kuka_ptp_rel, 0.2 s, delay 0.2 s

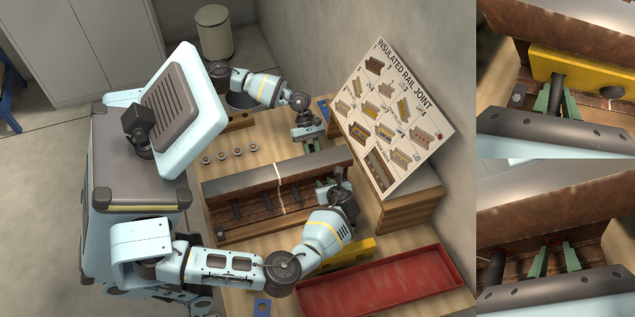R joints 104 24 -90 64 -46 52 -73, 621 -21 95, 0 82 -58, 100 1 0, 29. L joints 110 30 -95 68 -51 56 -66, 622 82 101, 1 -71 -71, -100 -3 1, 23. Torso joints 408. Base. Camera 292 -763 1316, 5 61 -79, 97 -23 -12

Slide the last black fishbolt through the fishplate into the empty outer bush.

R: PTP_REL {A1 -0.03, A2 0.00, A3 0.02, A4 -0.04, A5 0.02, A6 0.03, A7 -0.05}
L: PTP_REL {A1 0.05, A2 -0.05, A3 -0.12, A4 -0.05, A5 0.10, A6 -0.04, A7 -0.04}
L: GRIP(9.4)
